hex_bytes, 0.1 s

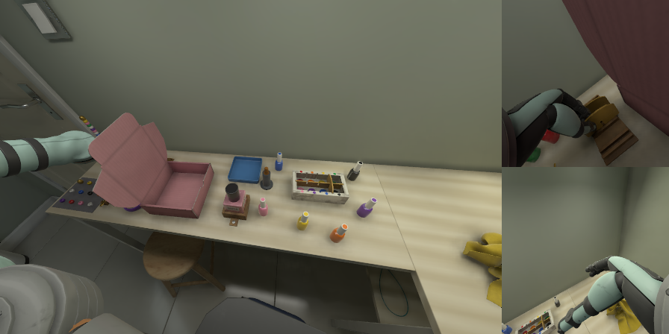R 311 72 67, -37 67 65, 89 4 46, 81, tips 13 -10 103, 18 89 104, 3 90 105. L -410 434 416, 21 98 -4, -18 0 -98, 0, tips 13 -33 105, 18 -46 105, 3 -45 106. Base. Head 19 36. Camera 473, -6 75 66, 100 8 0

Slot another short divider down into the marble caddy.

80080080080080080000080080080080080080080080080082880675D800800800FFF800800800800800800800800800800800800800800
